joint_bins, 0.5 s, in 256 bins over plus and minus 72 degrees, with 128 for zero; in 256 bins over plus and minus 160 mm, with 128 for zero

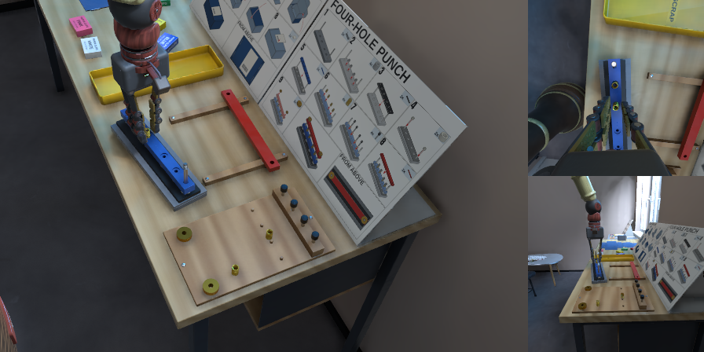R joints -36 47 37 69 0 27 -60, 535 363 70, 0 0 -100, 99 10 0, 22. Torso joints 404. Camera 264 -408 869, 39 52 -76, 85 -51 9

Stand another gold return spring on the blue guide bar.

129 122 128 132 128 130 127 43 128
